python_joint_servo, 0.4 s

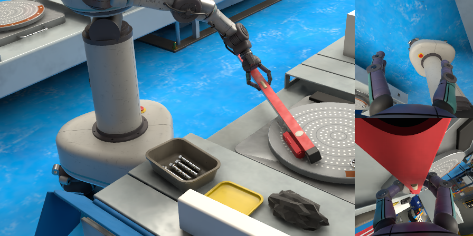R joints 76 -18 10 33 104 53 -114, 458 -116 105, 41 -52 -74, 91 16 39, 19, tips 0 -15 95, 8 15 96, -8 16 96. L joints 83 62 102 135 91 96 -17, 245 180 292, 0 0 -100, 0 -100 0, 83, tips 0 50 96, 8 -49 97, -8 -49 97. Torso joints 9. Camera 205 -1579 877, -1 86 -51, 100 -3 -6
right.servo_j([1.321, -0.321, 0.173, 0.575, 1.822, 0.933, -1.992])
right.gripper.move(0.019)
right.move_thumb(0.000, -0.015, 0.095)
right.move_index(0.008, 0.015, 0.096)
right.move_middle(-0.008, 0.016, 0.096)
left.servo_j([1.441, 1.074, 1.774, 2.354, 1.590, 1.678, -0.295])
left.gripper.move(0.083)
left.move_thumb(0.000, 0.050, 0.096)
left.move_index(0.008, -0.049, 0.097)
left.move_middle(-0.008, -0.049, 0.097)
torso.move(0.009)

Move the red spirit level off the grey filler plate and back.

right.servo_j([1.330, -0.325, 0.178, 0.595, 1.830, 0.952, -1.965])
right.gripper.move(0.005)
right.move_thumb(0.000, 0.016, 0.074)
right.move_index(0.008, -0.013, 0.080)
right.move_middle(-0.008, -0.014, 0.078)
left.servo_j([1.441, 1.075, 1.774, 2.355, 1.590, 1.677, -0.295])
